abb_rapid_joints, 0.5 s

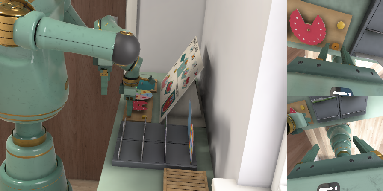R joints 87 9 -98 118 -133 104 -103, 285 17 221, 0 0 -100, 0 -100 0, 110. L joints 29 31 -53 103 77 -116 86, 374 172 42, -1 1 -100, -6 -100 -1, 38. Torso joints 418. Base. Camera 387 -1323 817, 2 90 -43, 100 0 5
T_ROB_R: MoveAbsJ [86.6,9.1,-97.5,117.8,-132.7,103.5,-102.8], vmax, fine, tool0;
T_ROB_R: g_MoveTo 110.0;
T_ROB_L: MoveAbsJ [29.1,31.1,-52.5,102.7,77.3,-115.8,86.2], vmax, fine, tool0;
T_ROB_L: g_MoveTo 38.0;
Set_torso [418.4];
Set_base [0.0,0.0,0.0];

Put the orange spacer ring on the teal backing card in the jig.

T_ROB_L: MoveAbsJ [28.6,30.9,-52.6,101.7,75.9,-114.3,84.9], vmax, fine, tool0;
T_ROB_L: g_MoveTo 12.0;
Set_base [0.3,0.0,0.0];
